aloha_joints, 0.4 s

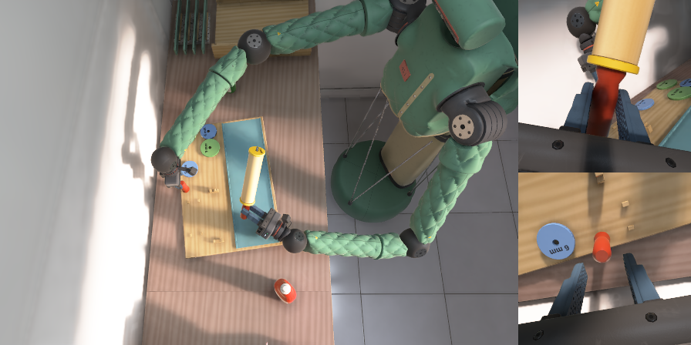R joints 91 10 -104 45 -78 80 -128, 1054 -51 145, 0 2 -100, 31 95 2, 44. L joints 21 28 -17 103 -69 33 -105, 853 168 198, 57 -80 21, -56 -56 -61, 27. Torso joints 922. Base. Camera 874 544 1607, -8 -33 -94, -93 37 -5
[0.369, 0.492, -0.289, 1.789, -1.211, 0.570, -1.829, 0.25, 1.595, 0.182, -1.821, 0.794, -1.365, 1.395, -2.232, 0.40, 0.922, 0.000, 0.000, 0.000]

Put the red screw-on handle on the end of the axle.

[0.369, 0.490, -0.288, 1.789, -1.209, 0.570, -1.828, 0.00, 1.589, 0.168, -1.830, 0.767, -1.376, 1.400, -2.254, 0.40, 0.922, 0.000, 0.000, 0.000]
